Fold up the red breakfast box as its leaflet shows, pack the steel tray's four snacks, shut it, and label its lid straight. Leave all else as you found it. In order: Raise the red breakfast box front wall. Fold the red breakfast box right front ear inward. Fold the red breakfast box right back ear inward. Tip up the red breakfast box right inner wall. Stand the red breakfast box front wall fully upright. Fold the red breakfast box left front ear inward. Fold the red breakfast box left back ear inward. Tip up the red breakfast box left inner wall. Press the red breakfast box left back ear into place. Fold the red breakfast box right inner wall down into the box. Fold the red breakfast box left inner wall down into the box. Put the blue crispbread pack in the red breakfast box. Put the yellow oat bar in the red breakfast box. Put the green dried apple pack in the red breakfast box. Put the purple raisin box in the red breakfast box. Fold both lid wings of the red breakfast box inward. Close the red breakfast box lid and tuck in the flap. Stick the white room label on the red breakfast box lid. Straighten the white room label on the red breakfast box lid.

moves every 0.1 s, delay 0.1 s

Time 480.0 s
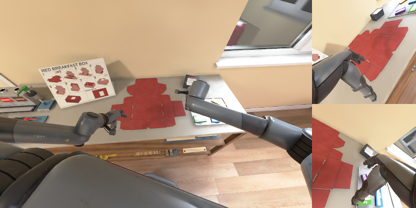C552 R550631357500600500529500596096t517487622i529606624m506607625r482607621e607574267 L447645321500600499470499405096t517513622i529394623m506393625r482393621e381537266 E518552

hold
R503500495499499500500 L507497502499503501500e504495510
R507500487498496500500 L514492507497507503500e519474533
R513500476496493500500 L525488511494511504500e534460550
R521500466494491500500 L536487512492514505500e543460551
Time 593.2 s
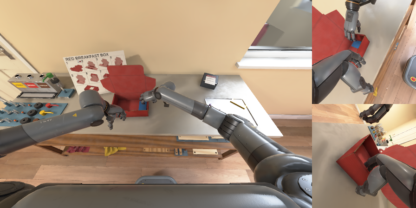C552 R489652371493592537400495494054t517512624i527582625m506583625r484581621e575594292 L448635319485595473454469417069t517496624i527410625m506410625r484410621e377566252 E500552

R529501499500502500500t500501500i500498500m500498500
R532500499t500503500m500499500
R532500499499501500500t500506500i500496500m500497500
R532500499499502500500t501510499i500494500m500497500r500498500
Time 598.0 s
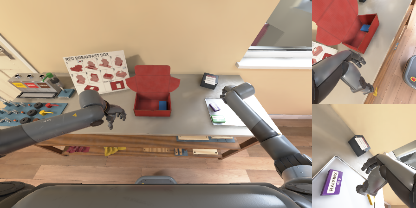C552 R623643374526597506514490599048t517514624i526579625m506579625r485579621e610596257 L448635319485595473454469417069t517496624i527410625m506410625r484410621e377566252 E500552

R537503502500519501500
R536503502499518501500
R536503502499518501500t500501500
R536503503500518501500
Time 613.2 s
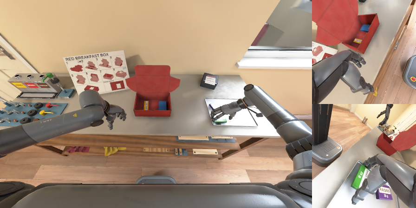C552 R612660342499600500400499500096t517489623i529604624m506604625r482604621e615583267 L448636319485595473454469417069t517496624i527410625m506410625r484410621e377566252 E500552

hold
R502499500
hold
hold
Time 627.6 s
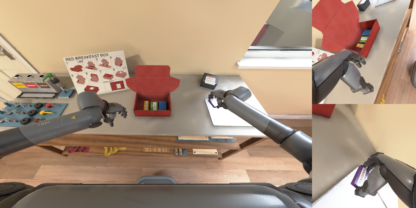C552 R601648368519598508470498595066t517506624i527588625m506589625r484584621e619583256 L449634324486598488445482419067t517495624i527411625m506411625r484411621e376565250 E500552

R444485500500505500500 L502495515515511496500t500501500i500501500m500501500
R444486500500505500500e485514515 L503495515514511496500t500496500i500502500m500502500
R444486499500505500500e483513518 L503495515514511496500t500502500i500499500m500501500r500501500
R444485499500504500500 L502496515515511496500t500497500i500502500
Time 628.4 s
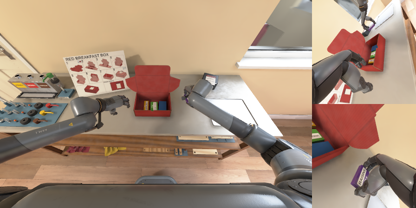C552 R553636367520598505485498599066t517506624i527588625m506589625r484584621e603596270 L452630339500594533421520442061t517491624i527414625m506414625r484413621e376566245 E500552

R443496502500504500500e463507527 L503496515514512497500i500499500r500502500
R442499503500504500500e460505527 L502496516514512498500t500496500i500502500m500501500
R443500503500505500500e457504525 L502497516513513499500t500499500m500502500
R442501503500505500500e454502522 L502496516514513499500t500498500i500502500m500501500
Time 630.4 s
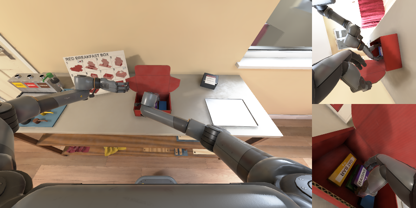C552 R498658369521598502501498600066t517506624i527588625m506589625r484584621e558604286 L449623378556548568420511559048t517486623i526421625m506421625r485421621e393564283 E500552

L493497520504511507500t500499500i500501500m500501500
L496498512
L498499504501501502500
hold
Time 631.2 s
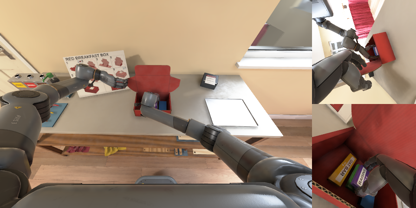C552 R498658369521598502501498600066t517507624i527588625m506589625r484583621e558604286 L446622386562550561430500571045t517484623i526422625m506422625r485422621e406567295 E500552

Rt500501500i500500501m500500501
Rt500499500i500501500m500501500r500501500
Rt500499500i500501500m500502500r500502500
R500497500m500501499
R500491500t500499500i500501500m500501500r500502500e503496504
R500478500t500496500i500503500m500503500r500503500
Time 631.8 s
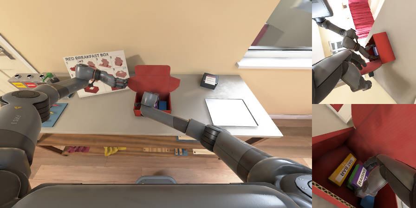C552 R498658369521598502501498600069t517505624i528590625m506591625r484585621e558604286 L446622386562550561430500571045t517484623i526422625m506422625r485422621e406567294 E500552

R500463500
R502454499500499499500i500504500m500503500r499506500
R504453498501497499500t500498500i500502500r499508500
R508461497503493498500t500499500i500499500m500499500r500505500
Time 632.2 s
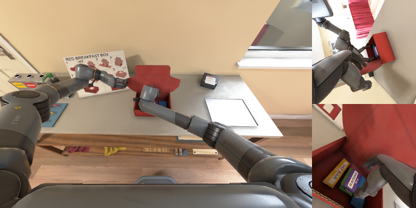C552 R498647369520598502501497600075t517501624i528593625m506594625r484587621e561601288 L446622386562550561430500571045t517484623i526422625m506422625r485422621e406567294 E500552

R514476494505487497500t500504500i500496500m500497500e529497498
R519487493506484497500t500498500i500501500m500499500r500499500e538498493
R521492492507483497500t500502500i500499500m500499500
R520495492507483497500t500499499m500499500r500498500
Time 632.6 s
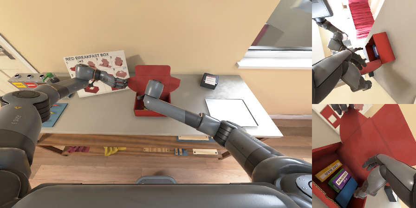C552 R503632368523597511487492599074t517502624i528592625m506593625r483593621e573600288 L446622386562550561430500571045t517484623i526422625m506422625r485422621e406567294 E500552

R520496492507483497500t501500500i500499500m500499500r500499500
R520495492507483496500t500504500i500497500m500497500r500498500
R520495492507484496500t500499500i500501500m500500499
R520495493507484497500t500503500i500499500m500499500r500498500
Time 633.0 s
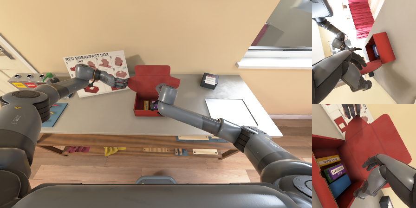C552 R513629365522593530458482589074t517501624i528591625m506592625r483592621e589598281 L446622386562550561430500571045t517484623i526422625m506422625r485422621e406567294 E500552

R521495493507483497500t500499499i500499500m500499500
R521496493507483497500t500499500i500500499r500498500
R521496492507483497500t500504500i500497500m500497500e533480481
R520495493507483497500t500501500i500501500m500499500r500498500e530477482
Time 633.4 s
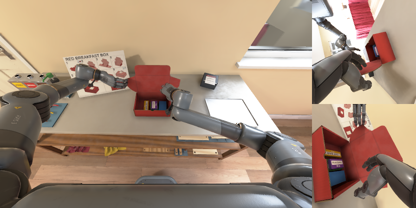C552 R520627362518588543439476576071t517503624i528590625m506590624r484590621e603593273 L446622386562550561430500571045t517484623i526422625m506422625r485422621e406567294 E500552

R520496494507484497500t500505500i500498500m500499500e526477482
R519496496507484497500t500500499i500497500m500498500r500498500
R517497499507483497500t500501500i500499500m500499500
R515497502507483497500t500506500i500496500m500497500r500498500
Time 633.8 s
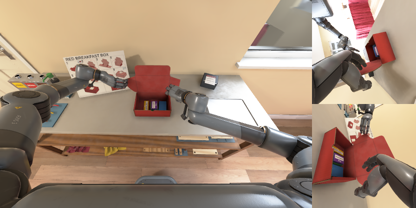C552 R529625360509581557420472552066t517506624i527588625m506588624r484588621e615583266 L446622386562550561430500571045t517484623i526422625m506422625r485422621e406567295 E500552

R514498504507483497500t500502500i500499500m500499500
R513498506508483497500t500505500i500497500m500499500r500498500
R511498508507484497500t500499500m500498500
R510498510507483497500t500503500i500497500m500499500r500498500
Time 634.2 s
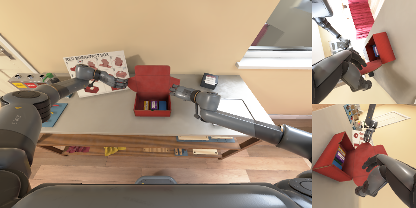C552 R534624361498575566409472530061t517509624i527586625m506586624r484586621e620575263 L446622386562550561430500571045t517484623i526422625m506422625r485422621e406567294 E500552

R509498513507483497500t499500500i500498500m500498500
R508499514507483497500t500502500m500499500r500498500
R507499515507483497500t500506500i500497500m500498500
R507499515508483496500t501500500i500499500m500499500r500498500
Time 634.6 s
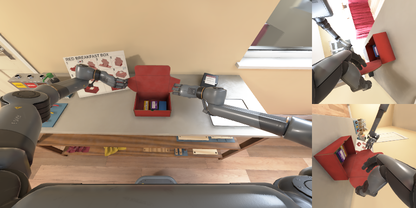C552 R538623367482567572403475499057t517510624i527584625m506585624r484584621e621568267 L446622386562550561430500571045t517484623i526422625m506422625r485422621e406567295 E500552

R506499514507484496500t500504500i500497500m500498500
R506499514507483497500t500499500i500499500m500498500r500498500
R506499515507483497500t500502500m500499500
R507499516507483497500t500506500i500496500m500498500r500498500
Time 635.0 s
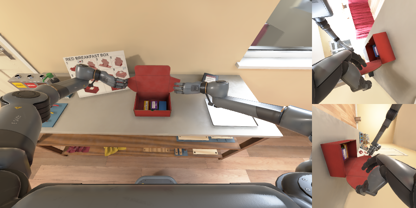C552 R541622373467560573406481473052t517514624i527581625m506583625r484582621e617565275 L446622386561550561430500571045t517484623i526422625m506422625r485422621e406567294 E500552

R507499516507483497500t500501500i500499500m500499500r500498500
R506499516507483497500t500504500i500497500m500498500r500498500
R506499516507484496500t500498500i500499500m500497500r500498500
R506499515507485496500t500499500m500499500r500498500
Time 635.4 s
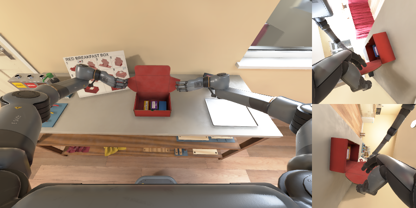C552 R543622380451554569415490448047t517516624i526579625m506581625r484580621e610566284 L446622386561550561430500571045t517484623i526422625m506422625r485422621e406567294 E500552

R506498514507485497500m500497500
R504499510505489498500
R502499505502495499500
R501500501
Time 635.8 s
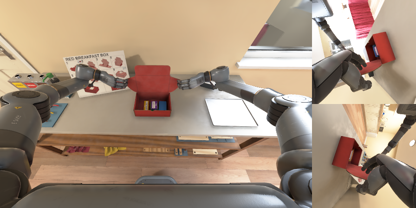C552 R545621386439550562428499430046t517516624i526578625m506578625r485578621e600568293 L446622386561550561430500571045t517484623i526422625m506422625r485422621e406567294 E500552

hold
hold
R491500500t500501500i500499500r500499500 L508500500r500501500
R483500500i500498500m500499500r500498500 L517500500r500502500
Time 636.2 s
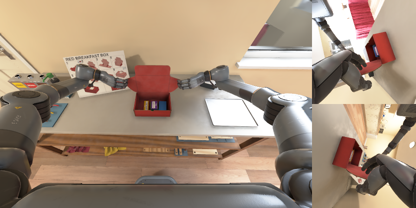C552 R545621386439550562429500430046t517516624i526578625m506578625r485578621e599568294 L446622386562550561430500571045t517484623i526422625m506422625r485422621e406567295 E500552

R478500500t500504500i500498500 L521500500t500496500i500503500m500502500
R478499500t500502500i500498500m500498500r500498500 L521500499t500498500r500502500
R481499499t500503500m500499500r500498500 L519499498t500498500i500502500r500502500
R487499498500501500500t500506499i500496499m500497499r500495500 L513499498500499500500t500494499i500504499m500503499r500504500
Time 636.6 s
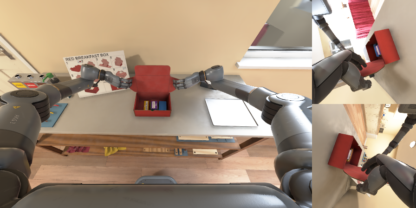C552 R537621386439550562429500430042t517518624i526576625m506577625r485577621e598568294 L454622386562550561430500571042t517482623i526424625m506423625r485423621e406566294 E500552

R493500497500502500500t500503500i500496500m500496500 L506499497500498500500t500496500i500503500m500504500r500504500
R499500496500502500500t500503500i500498500m500499500r500495500 L501500496500498500500t500498500m500501500r501506500
R501500496500503500500t500505499i500498500m500499500 L499500496500498500500t500496500i500503500m500501500
R501500496500503500500t500506499i500498500 L498500496500497500500t501491499i500506499m500502500
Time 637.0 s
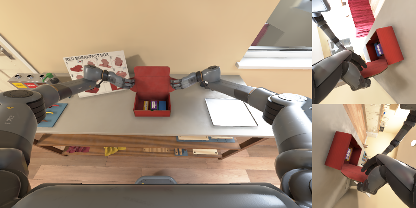C552 R533621385441550563427500432036t517521624i526573625m506573624r485572621e599568293 L457622385560550562428500569035t517479623i526428625m506427624r485428621e403565293 E500552

R502500496500503500500t501509498i500496499m500499499 L498500496500496500500t501490498m500502499
R501500496500504500500t500504500i500498500 L498500496500496500500t501491498i500506499m500504499e490494493
R500500496500506500500t500505499i500498499m500499500 L499500496500495500500t500493498m500504499r500502499
R499500495500507500500t500504499i500498500r500498500 L500500495500493500500t500495499i500503499
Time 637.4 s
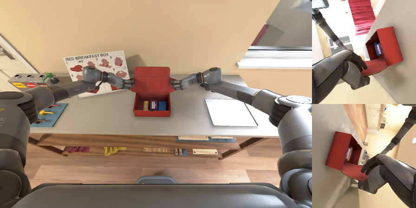C552 R534621384443550566424500435028t517527622i526570624m506573624r485570621e603568291 L457622384557550565425500566025t517472622i525433624m506428624r485430621e399563290 E500552

R498499494500508500500t501508498i500495499m500495500 L502499494500491499500t500495499i500503499m500503500
R497499493500510500500 L503499493500490499500t501495500i500503500m500503500r500502500
R495500492500512500500t501507499i500496500 L505500493500488500500i500503500
R492500492500513500500t500506499i500497500m500497500 L507500492500487500500t501495499m500502500
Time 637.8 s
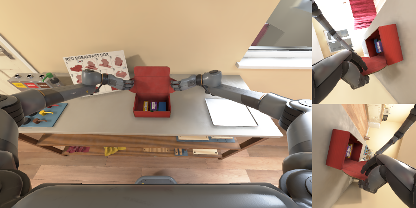C552 R533621382453550572416500445020t517531622i525566623m506569624r485570621e608567286 L457622382548550572417500556016t517468621i525437623m506433623r485429621e394561285 E500552

R489500491500515500500t500506499i500497500r500497499 L510500490500484500500t500494499i500503500m500503500
R486501490500518500500t500506499m500497500 L513501490500482500500t500494499r500502500
R484501490501519500500t500507499i500498500 L515501490500481499500i500502500
R483501490501519500500i500498500m500498500 L516501490500481499500t500495499i500503500m500502500
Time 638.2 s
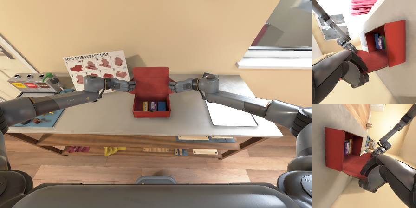C552 R530621379471550581406500466015t517533622i525562623m506566624r486568621e613568280 L460622378530550581406500535009t518464621i525440623m506436623r485431621e388562277 E500552

R481501491500519500500t500506499i500497500m500498500 L518502490500481500500m500502500r500502500
R480501491500518500500t501506499m500497500 L520502490500482500500t501494499m500502500
R481502491500517500500i500497499 L520502491500483500500t501493498i500502499m500502500
R482502493500515500500t501508498m500497500 L518502492501485500500t501492498i500502499m500502500r500502500
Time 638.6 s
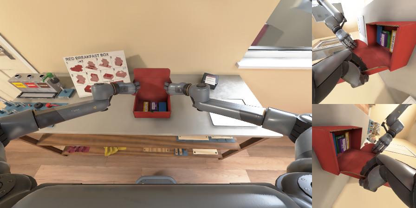C552 R524622375495550586400500494010t517535622i525559623m506563624r486567620e613572278 L466623375507551586400500508008t517465622i524443623m506438623r486434621e386571271 E500552

R488501496500509500500i500497500 L511501495501491500500m500502500
R494501497i500498500 L505501497i500501500
R498506493502500500500t501506498m500498500 L502506494501500500500i500501500m500502500r500502500
R499512488503499500500t501507498i500498499 L501512488502500500500t501493498i500502500
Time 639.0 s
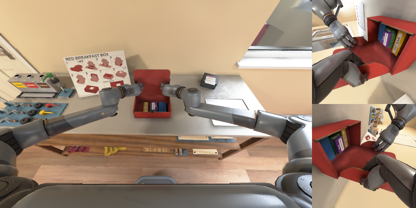C552 R521622373507550586400501508004t517538622i524557623m506561624r486567620e610576279 L470623373494550586400499494004t517463622i524445622m506440623r486435621e388579269 E500552

R499512488i500499500 L501513488503500500500t502493498
L501508494r500502500
R498503499i500498500m500499500 Lt502493498i500503499m500501500
Ri500497499
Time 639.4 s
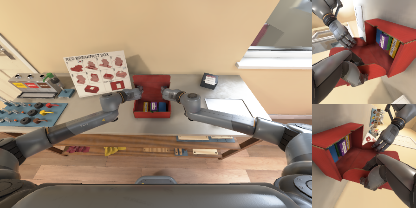C552 R521625370507548588400500508002t517539621i524556623m506559624r486567620e610581276 L470626369494547588400500493002t516462622i524445623m506442623r486437621e389585264 E500552

R499502500500500500500t502506498 Lr500501500
Rt502507498m500499499 Lr500501500
Lt502493498i500503499m500501500
R500500501500500500500 L500500501500500500500r500501500
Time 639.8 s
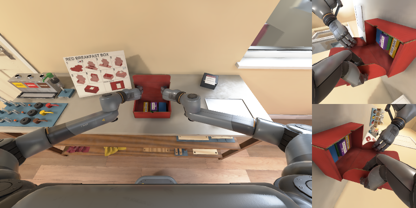C552 R521625369508547588400500508001t517539621i524556623m506558623r486567620e610581275 L470626369494547588400500493002t516462622i524445623m506443623r486439621e389585264 E500552

Lr500501500
R499501500i500497499 Li500504499
Lt502493498r500501500
Lr500501500
R498504498 L502504498t502492498
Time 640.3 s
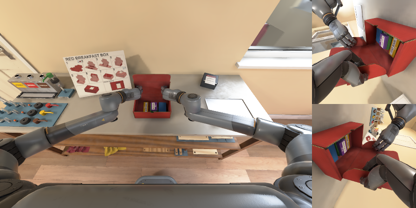C552 R521625369508547588400500509001t517540621i524556623m506557623r486567620e611581275 L469626369493547588400500493001t516462622i524445623m506443623r486440621e389585264 E500552

R497511493501499500500 L502511493501501500500r500501500
R498517488502498500500 L502518489502502499500m500501500r500501500
R499521486503498500500 L501522487503502500500i500504499
R500522488504498500500 L499523489504501500500t503491498
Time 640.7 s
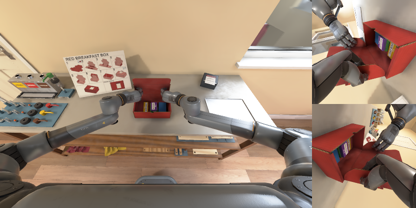C552 R521628367507546589400500508001t516540621i524556623m506557623r486567620e610585272 L470629366495545589400500494001t516462622i524446623m506444623r486442620e389589260 E500552

R501524490505498499500 L498525491504502500500t503490497i500505498
R502524491505498499500 L497525492504502500500m500501500
R502522492504497500500 L497524493505502500500i500506498
R502519494503498500500 L498520495504502501500
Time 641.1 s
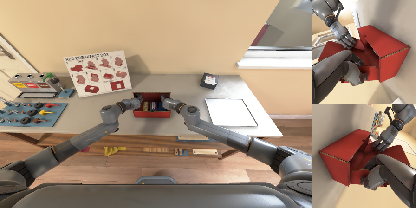C552 R521636362505539592400500506001t516540621i524556623m506557623r486567620e607597261 L469637362497539592400500496000t516462622i524446623m506444623r486443620e394600250 E500552

R501512497i500496499 L499512497
hold
Lt503490497
hold
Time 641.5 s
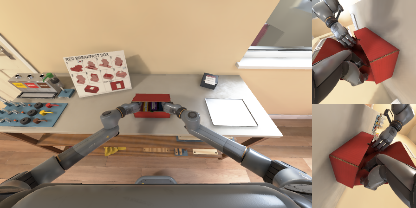C552 R522641360504536593400500504000t517540621i524556623m506557623r486567620e604604254 L468641360498535593400500498000t516461622i524446624m506445623r486442620e398605244 E500552

R499501501 L500502501
R498501501500499500500 L499502500t504490497i499506498m500501500 B500500498
R497501501 L497502500499499499500 B500500494
R496501501 L497502500i499507498 B500500490
R495501501500499500500t502505499i500497499m500500501 L496502500500499500500 B500500487
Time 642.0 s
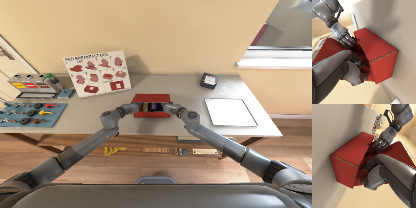C552 R521641360503536593400500503000t517540621i524556623m506557623r486567620e603604254 L467641360498536593400500497000t516461622i524446624m506445624r486442620e398605244 E500552

R493500502t502502500i500498500 L495502499500499500500 B500500485
R491500502500498500500t502504499i500498499 L493501498499498500500t503489496m500501499 B500500482
R488500502500497500500t502504499 L490501497499497500500 B500500480
R485500501500497500500i500499499r500501501 L486502496500497500500 B500500479
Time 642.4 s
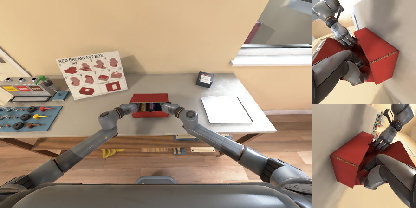C552 R518641361501536593400500501001t517539622i524556624m506558624r486567620e602605256 L464641359496536593400500495000t516462623i524446624m506446624r487443620e397605241 E500552

R483500501500497500500t501502499m500501500 L484502495500497500500 B500500479
R481500501500496500500t501504499 L483501494499496500500 B500500478
R480500502499496500500r500499500 L482501494499496500500 B500500477
R480500501499496500500m500499500 L482502493500496500500 B500500477
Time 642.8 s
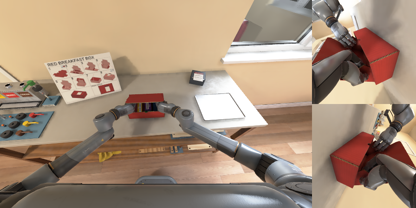C552 R512641361497536593400500497002t517539622i524556623m506558624r486567621e600605259 L458642358492536593400500491000t516462623i524446624m506446623r487443620e397604237 E500552

R480501501500496500500i500498500 L482502493500496500500 B500500478
R480501501500496500500r500499500 L482501493500496500500 B500500480
R480500500500496500500t501505499 L482501493500496500500 B500500481
R480500500500496500500t501502499i500499500 L483502493500496500500i499507497m500500501r500498501 B500500484
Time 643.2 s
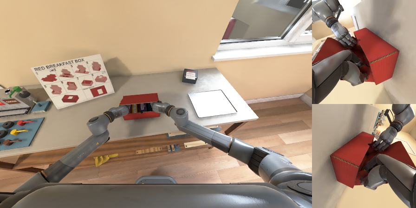C552 R502641362491536593400500490001t517539622i524555623m506557624r486567621e596605266 L448641354485536592401500484000t516462622i524446624m506446623r487443620e396604229 E500552

R482500500500496500500t501503499r500499500 L483502493499496500500 B500500486
R484500499500496500500t501504499 L485501493499497500500 B500500489
R485500499500497500500t501503499 L487501494500497500500 B500500492
R488500499499498500500t501504499r500499500 L488502495500497500500 B500500495
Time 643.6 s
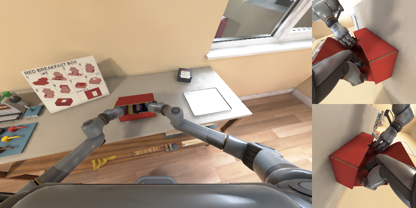C552 R494641362486536592401500485002t517538623i524555624m506557624r486566621e592605269 L441641351481536591402500479000t516462622i524447624m506445624r486441621e396603224 E500552

R490500499499498500500t501506498 L491502495
R492500500i500498499 L493501496
R494501500500499500500t501505499i500499500 L495501498500498500500
R496500500t501504499 L496501499
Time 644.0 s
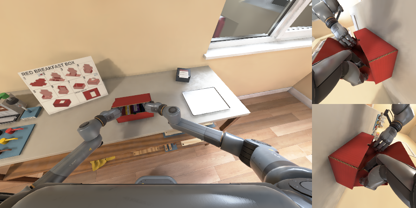C552 R490641361483536592402500482002t517538622i524555624m506557624r486565621e591604272 L437642349478536591403500477000t516461622i524447624m506445624r486441621e396603220 E500552

Rt501506498r500499500
Rt501507498i500497499m500499500 L499501500499500499500
hold
Rt501507498r500499500
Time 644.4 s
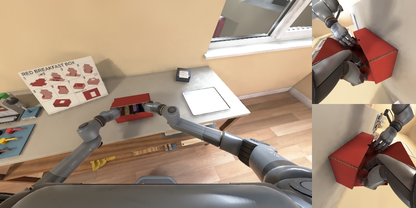C552 R489641361483536592402500481002t517539623i524556624m506557624r486564621e590604272 L436642349477535591403500475000t516461622i524447624m506445624r486441621e397603220 E500552

Rt502508497i500496498 L500501500
Rt502509497m500499500r500498500 Lt505489496m500501499r500501500
Rt501507498 L500500500500500500500t504492498i500506498
R500500500t500502500i500499500r500500499 L499500500t501497499i500502499m500501500r500501500
Rt500499500i500501500m500501500r500502500 Lt500501500i500499500m500499500r500499500
Rt500498500i500502500m500503500r500503500 Lt500501500i500498500m500498500r500498500
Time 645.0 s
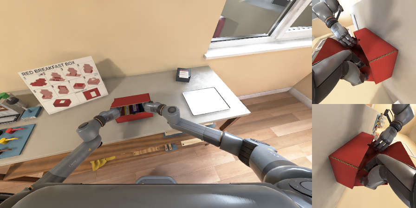C552 R489641361483536592402500481001t517539623i524556624m506556624r486562620e590604272 L436641349477536591403500476000t516462623i524446624m506445624r486441621e397603220 E500552

R500500500t500498500i500503500m500504500r500504501 L499500500t500502500i500498500m500497500r500497500
Rt500498500r500503500 L499500500t500502500i500497500m500497500r500496500
Rr500501500 Lt500503500i500497500m500497500
R500500500t501500499i500501500r500498500 Li500495500m500496500r500499500
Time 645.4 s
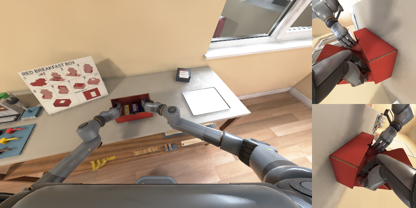C552 R489641361483536592402500481008t516535623i525558624m506559624r486566621e591604272 L436642349477536591403500475005t516464623i524444624m506442624r486438621e397603219 E500552

Rr500496500 Lt501502500
Lt501502501r500501500
Rt501499499i500503500m500503500r500501500 Lt501504501i500496501m500497501r500498500
Rt501496500i500505500m500504500 Lt500505501i500496501m500496501
